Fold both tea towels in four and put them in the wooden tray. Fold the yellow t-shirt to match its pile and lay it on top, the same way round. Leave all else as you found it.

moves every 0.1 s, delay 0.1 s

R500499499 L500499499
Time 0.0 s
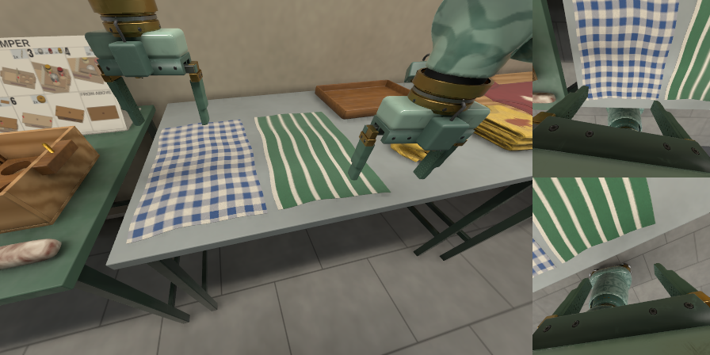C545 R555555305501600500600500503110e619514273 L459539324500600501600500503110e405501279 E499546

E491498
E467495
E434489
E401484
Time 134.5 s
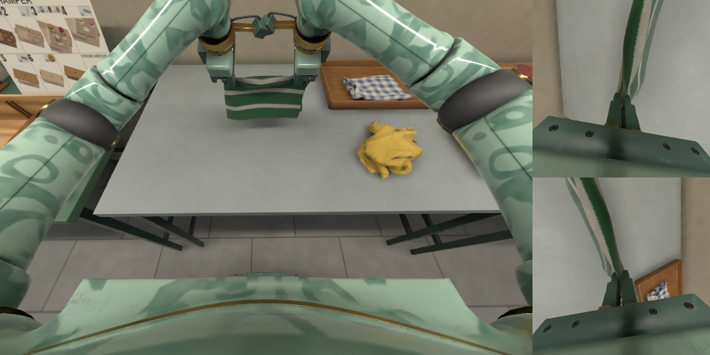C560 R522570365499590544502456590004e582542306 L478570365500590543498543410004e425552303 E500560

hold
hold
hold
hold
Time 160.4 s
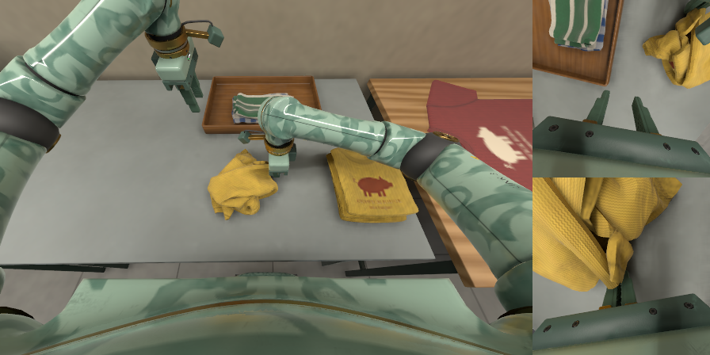C560 R509615319500600500499500600004e578566299 L457574348500599510501510401041e407547298 E500560

R498478500e499488506
R497467500
R495461500
R495458501
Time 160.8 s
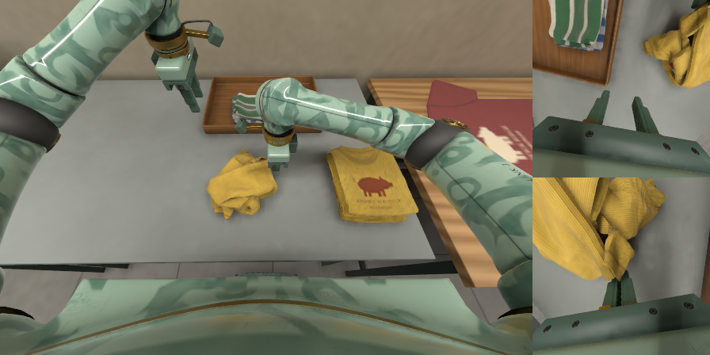C560 R508602319500600500499500600004e578557303 L457573348500599510501510401041e407546298 E500560

R494458501501499500500
R494458502505496499500e494469508
R494458503509493498500e493470506
R494458504511491498500e492468505
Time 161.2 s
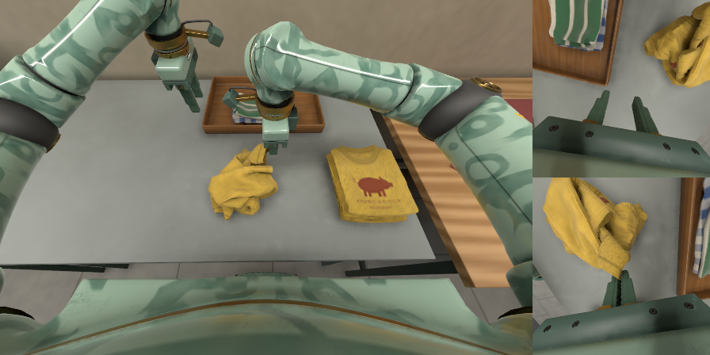C560 R505584320501600507493493600004e575543307 L457573348500599510501510401041e407546298 E500560

R493457504511491498500e492467504
R492457505512491498500e491468502
R492458505512491497500e491469500
R493457505512490497500
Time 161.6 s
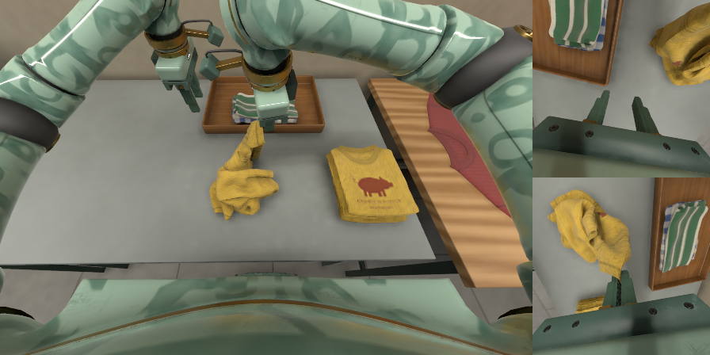C560 R502565322502597525479476595003e571528308 L457574348500599510501510401041e407547298 E500560

R493457505512490498500
R494457505512490498500
R495457505512491497500e494475496
R496456504512492497500e496473494
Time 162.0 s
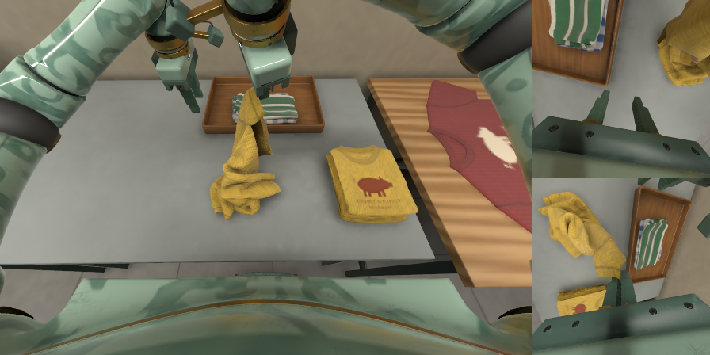C560 R499546325501591543464461585003e568516306 L457573348500599510501510401041e407547298 E500560

R497456504511492496500e497467491
R497455504511492495500
R498456504511493495500
R499456504511494494500e497470487
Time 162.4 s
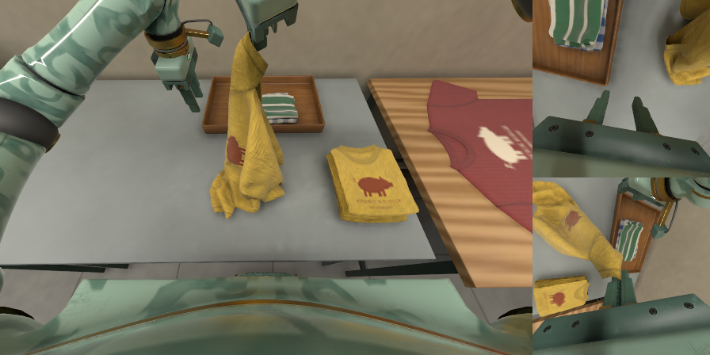C560 R498529326501583555453451574003e567505303 L457573348500599510501510401041e407546298 E500560

R499456504511494494500e497471486
R499456503512493494500e497476487
R499456504512493494500e499479487
R499455505511493494500e497480487
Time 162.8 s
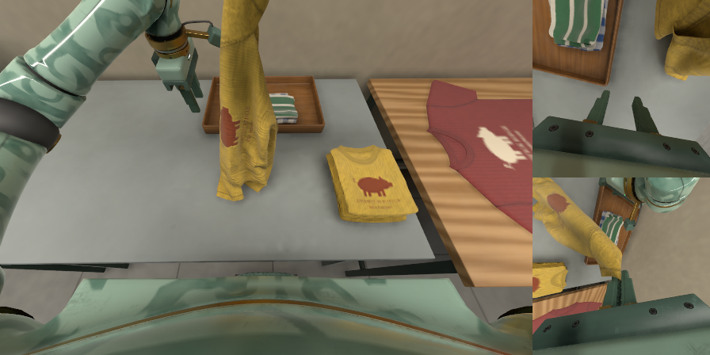C560 R498508329502571570441444558003e565490296 L457574348500599510501510401041e407547298 E500560

R500455504511493494500e496485490
R500455504511494494500e497487490
R500457504511494495500e497488491
R500467503509495496500
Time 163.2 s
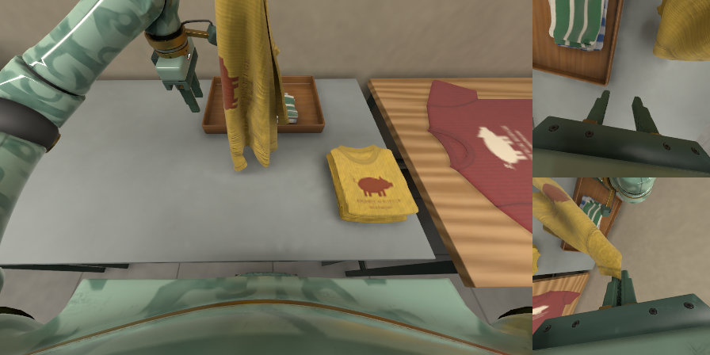C560 R497488331500559581431442543003e564484291 L457573348500599510501510401041e407546298 E500560

R500478502506497497500
R500489501503498498500
hold
hold
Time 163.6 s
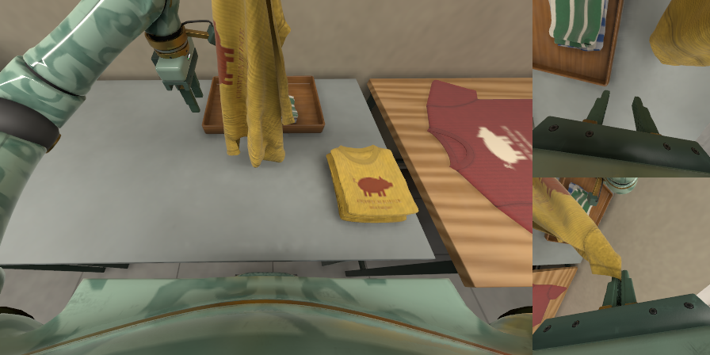C560 R497482332499554584428442537003e563483291 L457574348500599510501510401041e407547298 E500560

hold
hold
R500500499
hold
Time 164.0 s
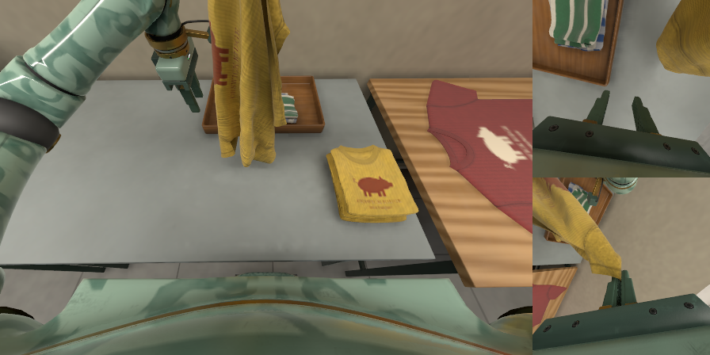C560 R497482332499554584428442537003e563483291 L457574348500599510501510401041e407547298 E500560

R500500499
hold
hold
hold
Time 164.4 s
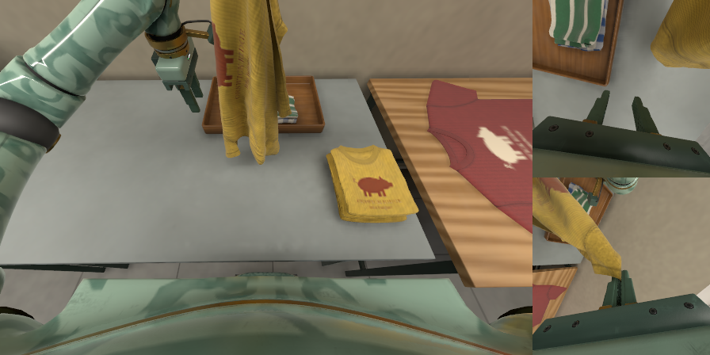C560 R497483332499554584428442537003e563483291 L457574348500599510501510401041e407547298 E500560

hold
hold
hold
hold
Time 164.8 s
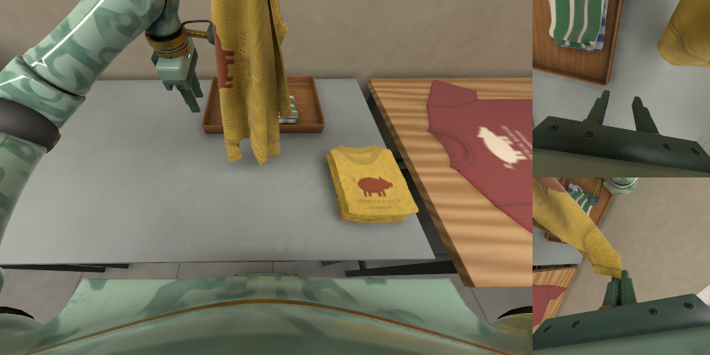C560 R497483332499554584428442537003e563483291 L457574348500599510501510401041e407547298 E500560

hold
hold
hold
hold
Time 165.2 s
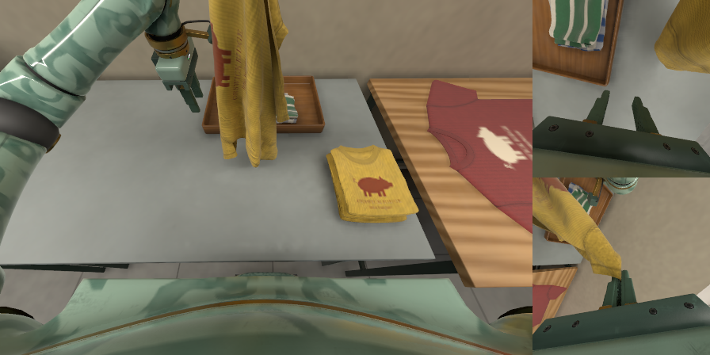C560 R497483332499554584428442537003e563483291 L457574348500599510501510401041e407547298 E500560

hold
hold
hold
hold
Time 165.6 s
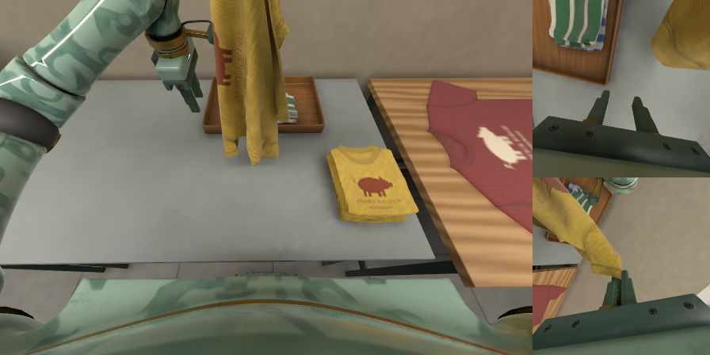C560 R497483332499554584428442537003e563483291 L457574348500599510501510401041e407547298 E500560

hold
hold
hold
hold
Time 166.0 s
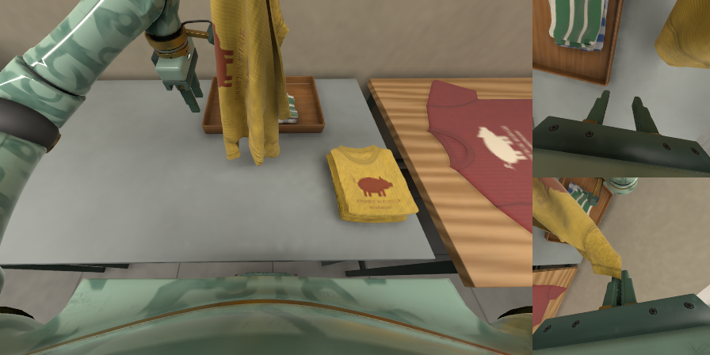C560 R497483332499554584428442537003e563483291 L457574348500599510501510401041e407547298 E500560

hold
hold
hold
hold
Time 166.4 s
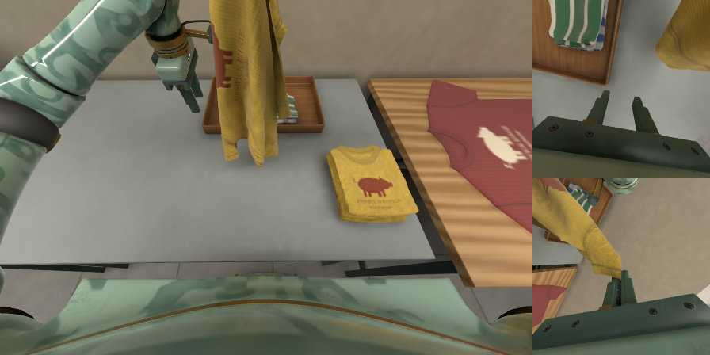C560 R497483332499554584428442537003e563483291 L457574348500599510501510401041e407547298 E500560

hold
hold
hold
hold
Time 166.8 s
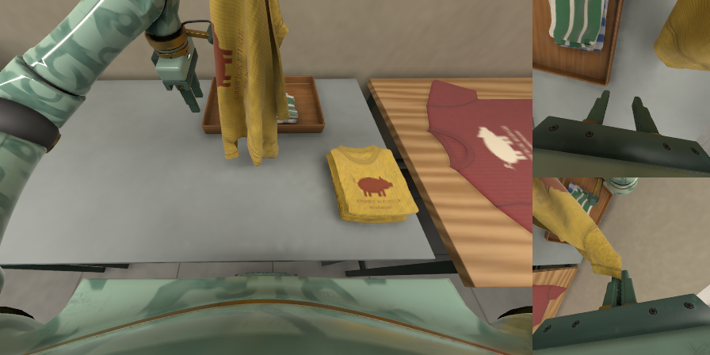C560 R497483332499554584428442537003e563483291 L457574348500599510501510401041e407547298 E500560

hold
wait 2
E500491
E500468
E500438
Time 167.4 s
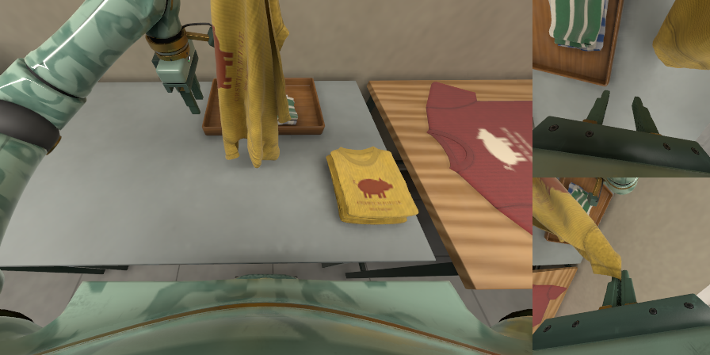C558 R497483331499554584428442537003e563484290 L457574348500599510501510401041e407547297 E500558

E500415
E500412
E500432
hold
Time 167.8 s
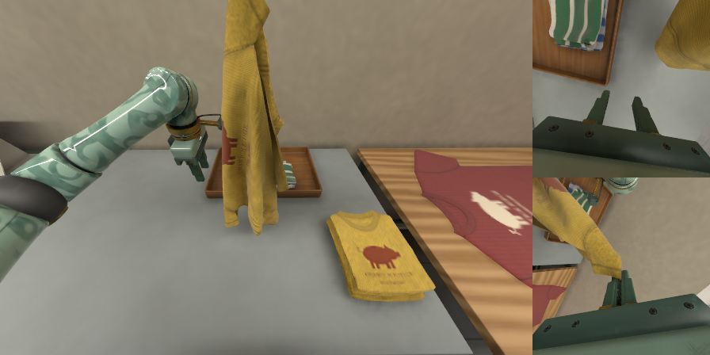C540 R497490326499554584428442537003e563490286 L457581343500599510501510401041e407554293 E500540

hold
hold
hold
hold
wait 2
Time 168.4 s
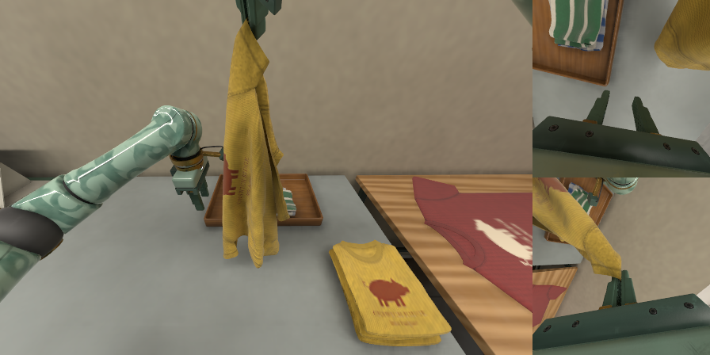C534 R497492326499554584428442537003e563493285 L457583342500599510501510401041e407556292 E500534

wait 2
B500502500
B500506500
B500512500
B500519500
B500526500
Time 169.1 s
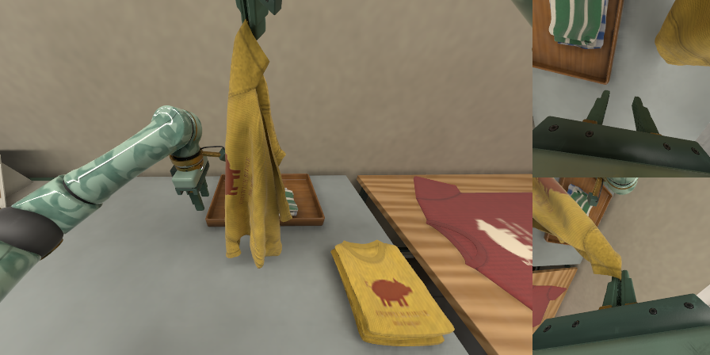C534 R497492326499554584428442537003e562493285 L457583342500599510501510401041e406556292 E500534

B500532500
B499537500
B499542500
B500546500
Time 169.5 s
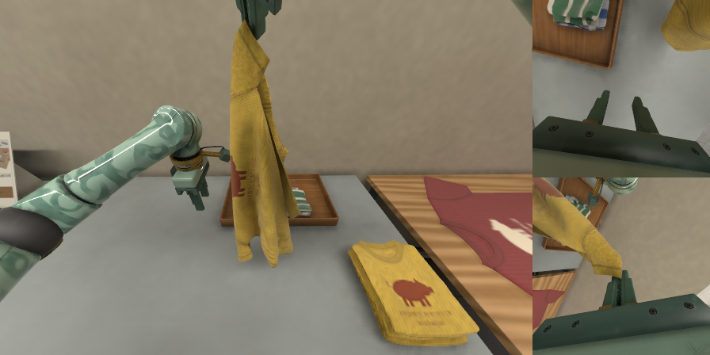C534 R497492326499554584428442537003e563493285 L457583342500599510501510401041e406556292 E500534

B500551500
B500554500
B500556500
B499558501
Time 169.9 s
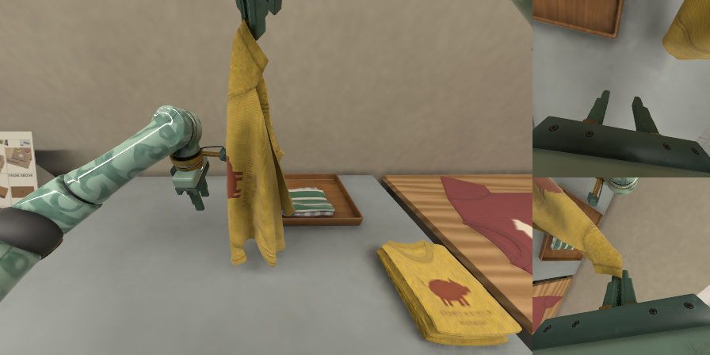C534 R497492326499554584428442537003e560493285 L457583342500599510501510401041e404556292 E500534

B499559501
B500560500
B500559500
B499558500
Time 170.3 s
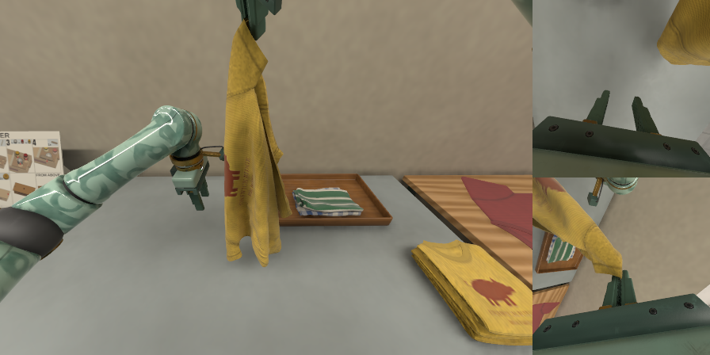C534 R497492326499554584428442537003e560493285 L457583342500599511501511401041e404556292 E500534

B499556500
B500554500
B500550500
B500546500
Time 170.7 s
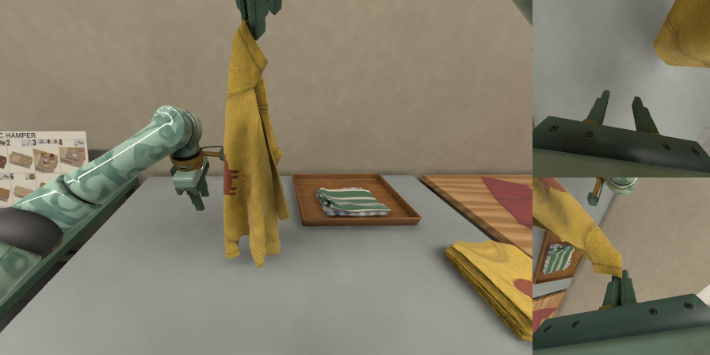C534 R497492326499554584428442537003e561493285 L457583342500599511501511401041e404556292 E500534

B499542500
R501499498 B499537500
B500531501
B500524501
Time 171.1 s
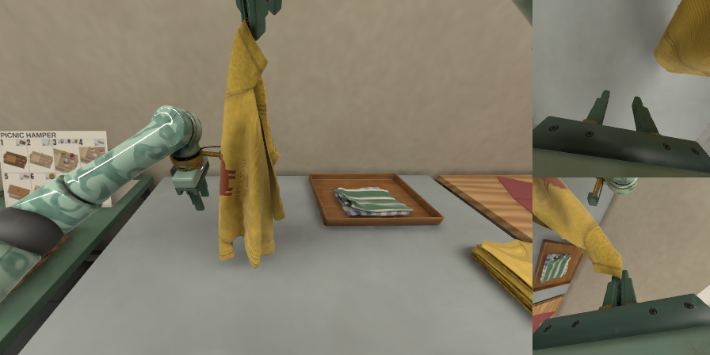C534 R497492325499554584428442537003e563493285 L457583342500599510501510401041e407556292 E500534

B500518500
B500512500
hold
hold
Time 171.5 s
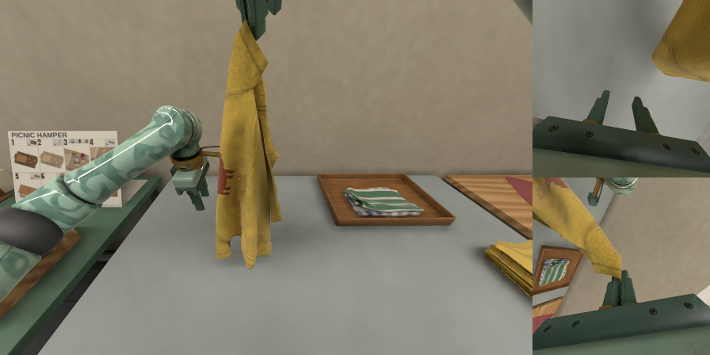C534 R497492325499554584428442537003e563493285 L457583342500599510501510401041e407556292 E500534

hold
hold
hold
hold
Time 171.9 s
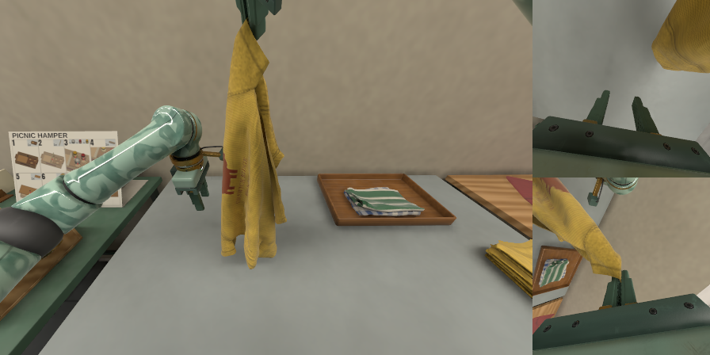C534 R497492325499554584428442537003e563493285 L457583342500599510501510401041e406556292 E500534

hold
hold
hold
hold
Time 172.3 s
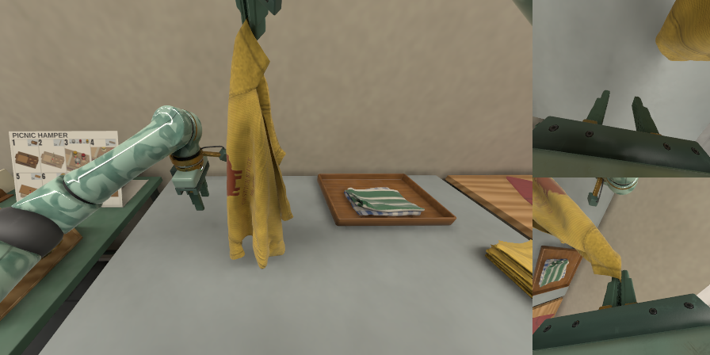C534 R497492325499554584428442537003e563493285 L457583342500599510501510401041e407556292 E500534

hold
hold
R500497499500497500500 L496499497499500497500
R500493500501493500500 L491499493499500494506
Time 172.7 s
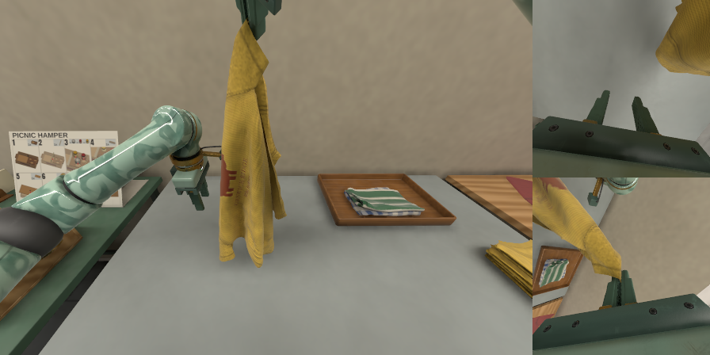C534 R497492325499554584427442537003e563493285 L457583342501599510501510401041e406556291 E500534

R501490500501490500500 L486499490499500490500
R501488500501488500500 L483499489498501488503
R501488500502487501500 L483499489497501487500
R502488500502487501500 L484499488497501487504
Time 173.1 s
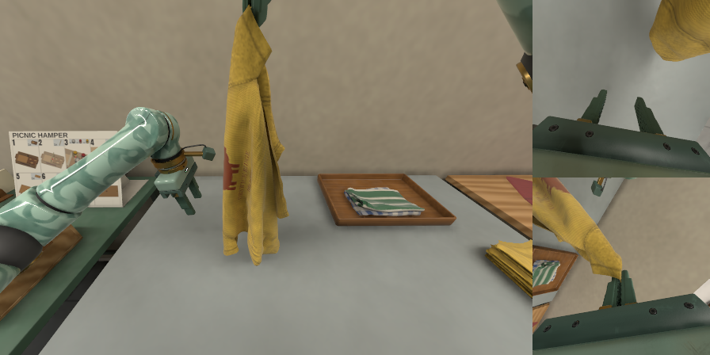C534 R497488326485553583423441524003e566498289 L450583338516598508501508400050e396561284 E500534

R502488500502488500500 L486499488497500487500
R502488499502487500500 L488498488497500487504
R502488499502487500500 L490498489497501487500
R503489499501487501500e500514508 L493498489497501487500e490512485
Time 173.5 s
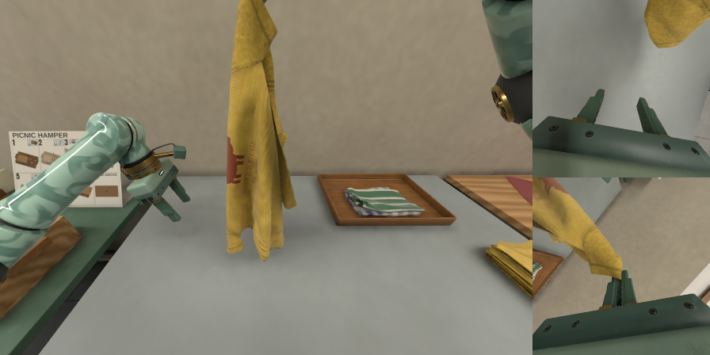C534 R498482326469551580420440507003e568504292 L445582333536593504502503400058e389565276 E500534

R503490499501487501500 L497498489498501487500
R503490499501487501500 L499499488498500488500
R503489498501487501500 L500499489499500487500
R503489497501487501500 L500499489500500487503
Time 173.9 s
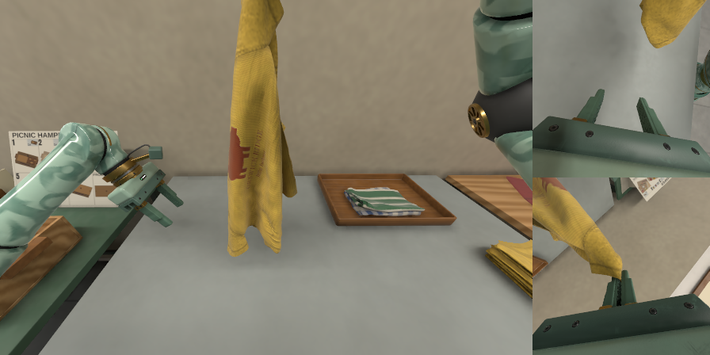C534 R500478325453549573421439490003e568509295 L443582328553585501501500400058e385571269 E500534

R503490498502487501500 L500501490500500487500
R504490497502487501500 L500502490500500487500
R504491497501487501500 L501502490500500487500
R504491497501487501500 L501502490500500487500
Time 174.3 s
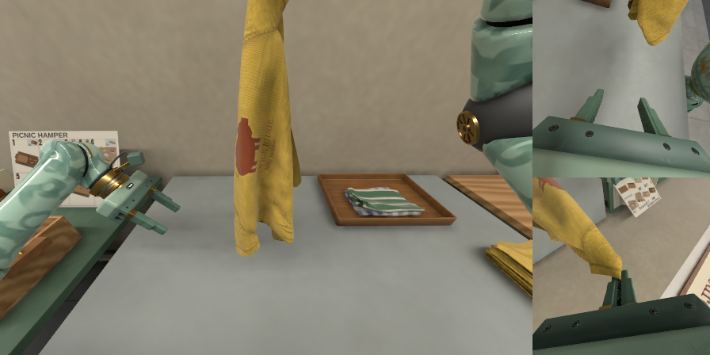C534 R501473325439547563426439474003e568511296 L443582324569572501501500400061e383577261 E500534

R505490497501486501500 L500503491500500487500e502518484
R505491497501487501500 L500503492500500487500
R505494497501490501500 L501503494499500490500
R503496498501494500500 L500502496499500494500
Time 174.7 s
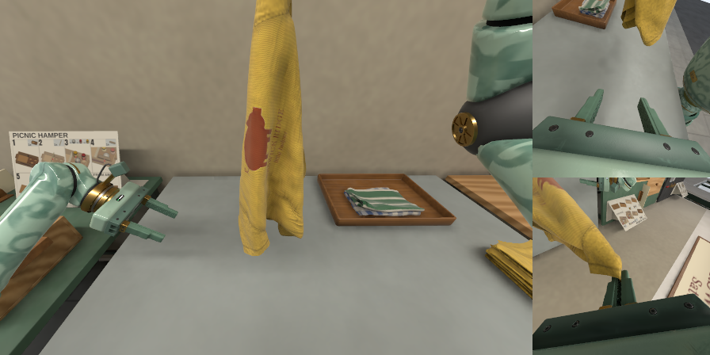C534 R503470324427546550433438459003e569513296 L443584320582557501501500400061e384584255 E500534

R502497499500497500500 L500500498500500497500
hold
hold
hold
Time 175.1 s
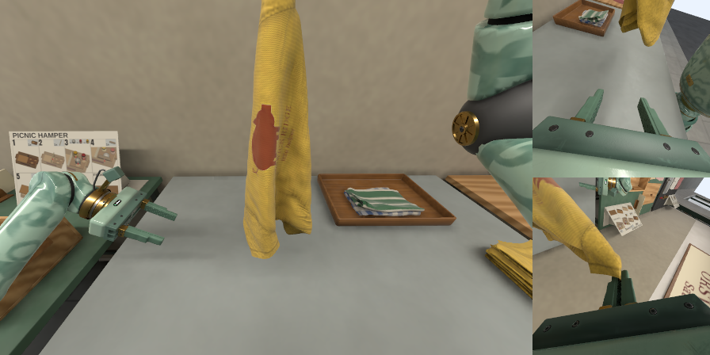C534 R504469324425545547435438456003e569512296 L443584320584554501501500400061e384585254 E500534

hold
hold
hold
hold
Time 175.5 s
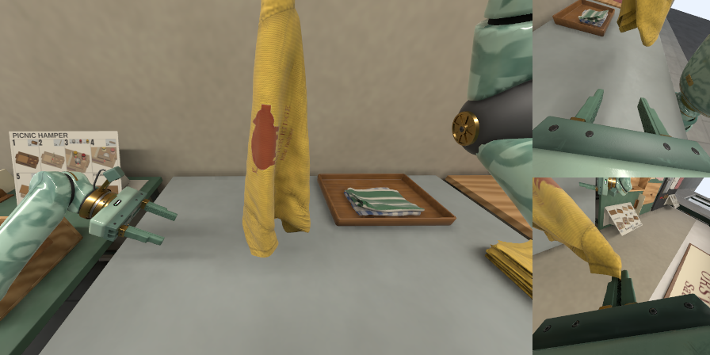C534 R504469324425545547435438456003e569512296 L443584320584554501501500400061e384585254 E500534

hold
hold
hold
hold
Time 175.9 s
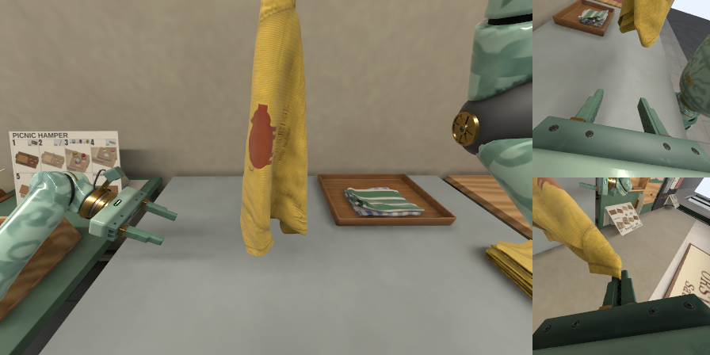C534 R504469324425545548435438456003e569512296 L443584320584554501501500400061e384585254 E500534

hold
hold
hold
hold
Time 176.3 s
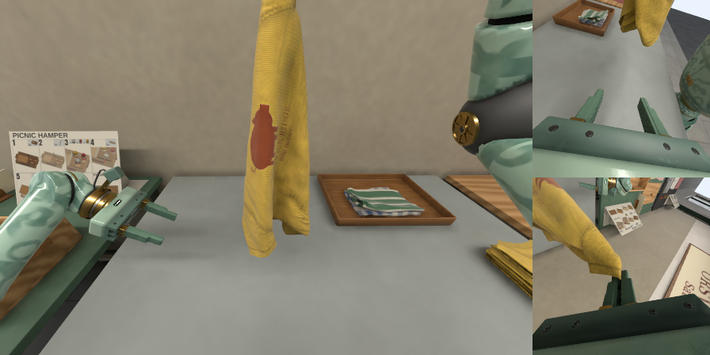C534 R504469324425545548435438456003e569512296 L443584320584554501501500400061e384585254 E500534

hold
hold
hold
hold
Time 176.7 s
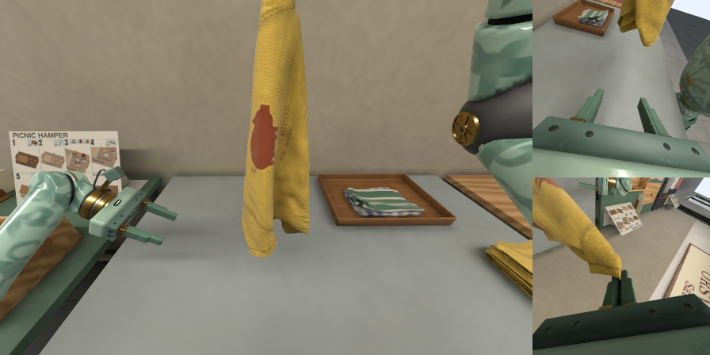C534 R504469324425545548435438456003e569512296 L443584320584554501501500400061e384585254 E500534

hold
L509498497500502499500
L519497495500503497504
L528496493500504496500
L534495492499505495503
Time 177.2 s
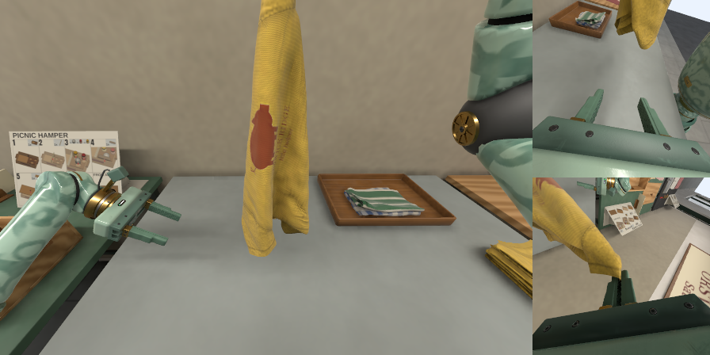C534 R504469324425546548435438456003e569512296 L449584318586552498498500400065e386587256 E500534

L536494492499505495500
L536494491500505495503e518513510
L536494490500505494500e520514510
L536494491499505494503e521513510
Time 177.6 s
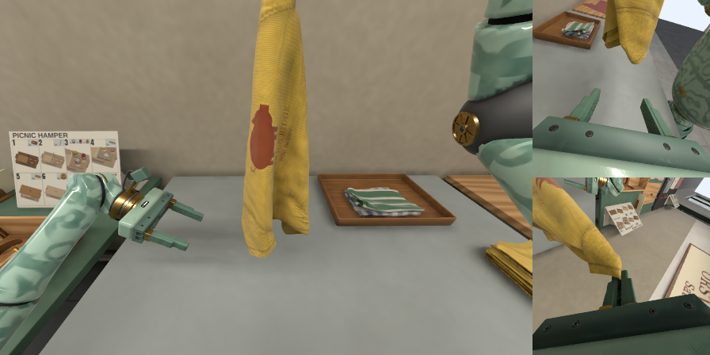C534 R504469324425546548435438456003e569512296 L463582315588546492491499400072e392590259 E500534

L536494491499505494500
L535494491500505495500
L527495493500504496500
L517496496500502497500
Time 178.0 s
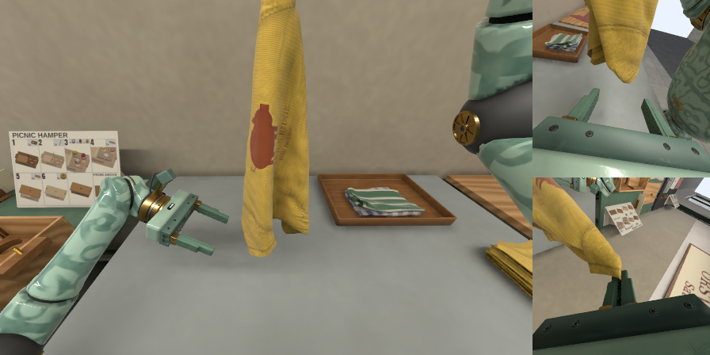C534 R504469324425546548435438456003e568512296 L480579311591538483482500402075e402596265 E500534

L508499498
hold
hold
hold
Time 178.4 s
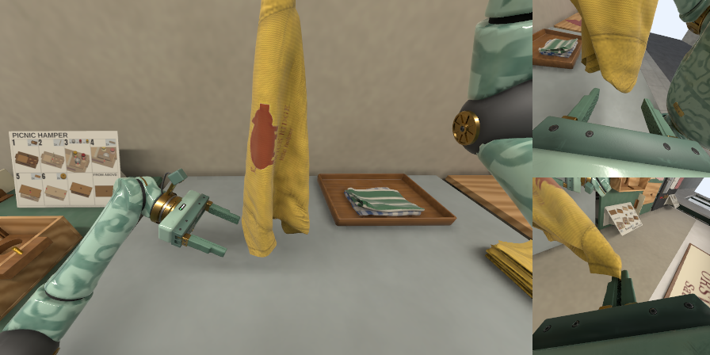C534 R504469324425545548435438456003e568512296 L483579311592536483481500402075e404596265 E500534

L504501498
L510503497
L515505497
L517507496500500500497
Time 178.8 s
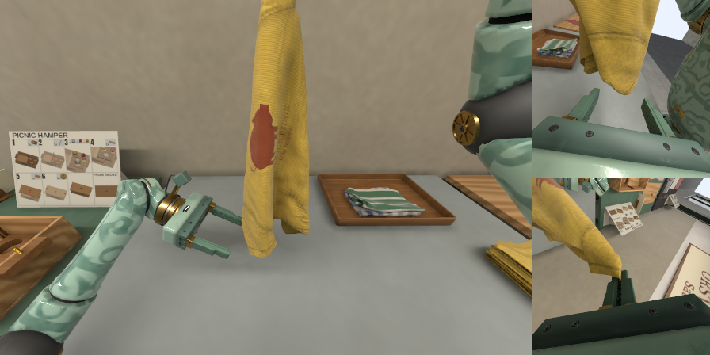C534 R504469324425546548435438456003e568512296 L487580310592536483481500402075e406598265 E500534

L519508495
L519508495e516509499
L519507496e517509499
L518507496
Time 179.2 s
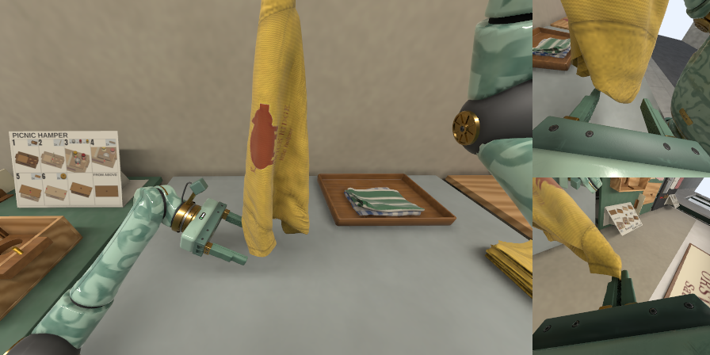C534 R504469324425545548435438456003e568512296 L496584308592536482481500402072e413602265 E500534

L514506497
L509503497
L504501498
L501500499
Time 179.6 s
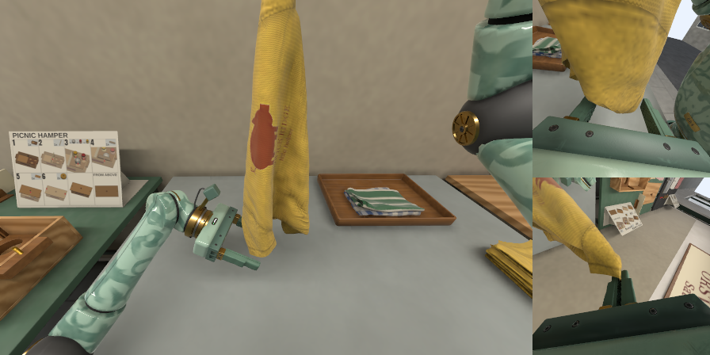C534 R504469324425545548435438456003e568512296 L500586307592536482481500402072e416603265 E500534

hold
hold
L500500500500500500481
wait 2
L501499499
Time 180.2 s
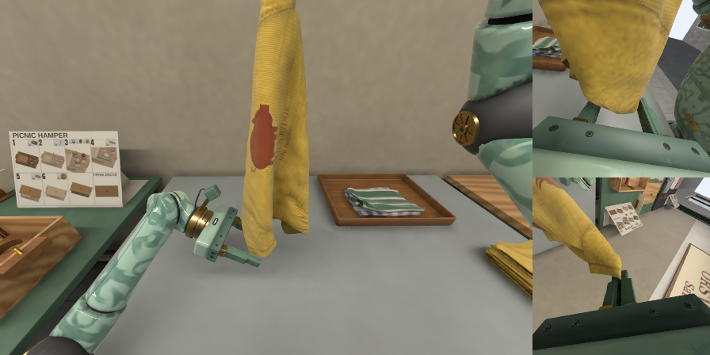C534 R504469324425545548435438456003e568512296 L500586308592536482481500402053e416603265 E500534

L501499499500500500483
hold
hold
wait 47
L500500499500500500490
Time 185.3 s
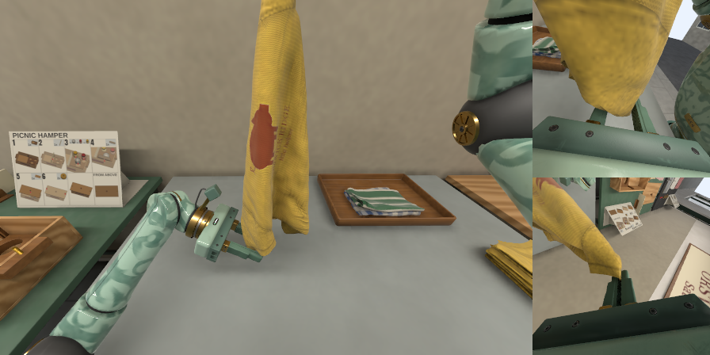C534 R504469324425545548435438456003e568512296 L500586307592536482481500402036e416603265 E500534

L500500499500500500490
L501500499500500500492
hold
hold
